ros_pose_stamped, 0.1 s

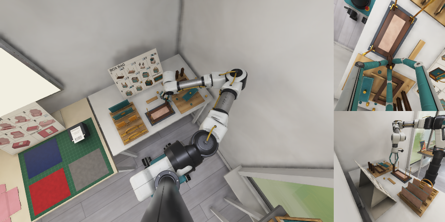R 459 -285 125, 3 4 -100, 100 0 3, 16, tips 0 -11 199, 14 8 200, -14 8 200. Base. Camera 26 -38 1157, 31 -18 -93, -50 -87 0
pose: {position: {x: 0.4588, y: -0.2850, z: 0.1245}, orientation: {x: -0.707, y: -0.707, z: -0.022, w: 0.004}}
gripper: {position: 0.0163}
thumb: {thumb_x: 0.0000, thumb_y: -0.0106, thumb_z: 0.1992}
index: {index_x: 0.0144, index_y: 0.0082, index_z: 0.2001}
middle: {middle_x: -0.0140, middle_y: 0.0085, middle_z: 0.1995}
base: {forward: 0.0000, left: 0.0000, turn_left: 0.000}

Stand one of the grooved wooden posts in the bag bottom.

pose: {position: {x: 0.4591, y: -0.2848, z: 0.1211}, orientation: {x: -0.710, y: -0.704, z: -0.017, w: 0.008}}
gripper: {position: 0.0014}
thumb: {thumb_x: 0.0000, thumb_y: -0.0067, thumb_z: 0.1979}
index: {index_x: 0.0042, index_y: 0.0046, index_z: 0.1972}
middle: {middle_x: -0.0043, middle_y: 0.0045, middle_z: 0.1961}
base: {forward: -0.0002, left: 0.0001, turn_left: 0.000}
